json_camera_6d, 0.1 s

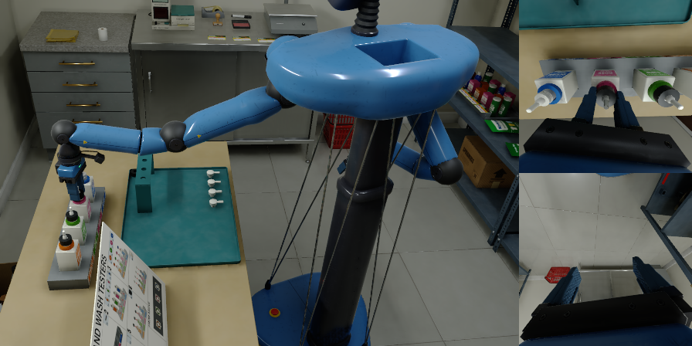R 374 -23 2044, -28 41 87, -90 20 -39, 94. L -579 63 1590, -5 81 59, -8 58 -81, 33. Base. Camera 1160, 7 -81 -58
{"right": {"position": [0.374, -0.023, 2.044], "rotation": [0.336, 0.890, -0.307, -0.899, 0.205, -0.388], "gripper": 0.094}, "left": {"position": [-0.579, 0.063, 1.590], "rotation": [0.996, 0.087, -0.037, -0.080, 0.581, -0.810], "gripper": 0.033}, "base": [0.000, 0.000, 0.000]}

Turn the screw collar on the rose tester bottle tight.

{"right": {"position": [0.374, -0.023, 2.045], "rotation": [0.336, 0.890, -0.307, -0.899, 0.205, -0.388], "gripper": 0.094}, "left": {"position": [-0.580, 0.063, 1.591], "rotation": [0.877, 0.313, -0.364, -0.479, 0.505, -0.719], "gripper": 0.001}, "base": [0.000, 0.000, 0.000]}
